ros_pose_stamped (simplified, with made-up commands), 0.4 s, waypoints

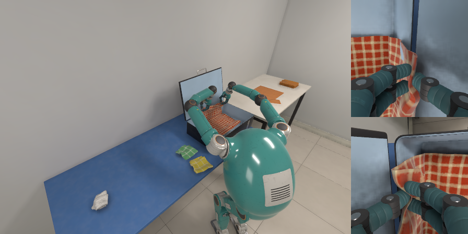R 761 -181 159, 33 10 -94, -84 -42 -34, 0, tips 0 -8 145, 12 2 146, -12 3 145. L 631 89 206, 32 14 -94, 85 40 35, 0, tips 0 10 145, 12 -5 147, -12 -5 147. Base. Camera -578 661 1011, 80 -21 -56, -26 -97 -1
right_pose: {position: {x: 0.7606, y: -0.1813, z: 0.1594}, orientation: {x: -0.835, y: 0.521, z: -0.116, w: 0.134}}
right_gripper: {position: 0.0000}
right_thumb: {thumb_x: 0.0000, thumb_y: -0.0079, thumb_z: 0.1446}
right_index: {index_x: 0.0115, index_y: 0.0019, index_z: 0.1459}
right_middle: {middle_x: -0.0115, middle_y: 0.0026, middle_z: 0.1453}
left_pose: {position: {x: 0.6305, y: 0.0885, z: 0.2058}, orientation: {x: 0.528, y: 0.831, z: 0.146, w: 0.097}}
left_gripper: {position: 0.0000}
left_thumb: {thumb_x: 0.0000, thumb_y: 0.0098, thumb_z: 0.1455}
left_index: {index_x: 0.0115, index_y: -0.0050, index_z: 0.1468}
left_middle: {middle_x: -0.0115, middle_y: -0.0055, middle_z: 0.1474}
base: {forward: 0.0000, left: 0.0000, turn_left: 0.000}

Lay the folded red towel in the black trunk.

right_pose: {position: {x: 0.6788, y: -0.2201, z: 0.0877}, orientation: {x: -0.838, y: 0.532, z: -0.065, w: -0.097}}
right_thumb: {thumb_x: 0.0000, thumb_y: 0.0231, thumb_z: 0.1236}
right_index: {index_x: 0.0115, index_y: -0.0224, index_z: 0.1300}
right_middle: {middle_x: -0.0115, middle_y: -0.0214, middle_z: 0.1306}
left_pose: {position: {x: 0.5154, y: 0.0339, z: 0.1088}, orientation: {x: 0.536, y: 0.843, z: -0.043, w: -0.020}}
left_gripper: {position: 0.0001}
left_thumb: {thumb_x: 0.0000, thumb_y: -0.0240, thumb_z: 0.1232}
left_index: {index_x: 0.0115, index_y: 0.0212, index_z: 0.1313}
left_middle: {middle_x: -0.0115, middle_y: 0.0228, middle_z: 0.1303}
base: {forward: 0.0001, left: 0.0000, turn_left: 0.000}
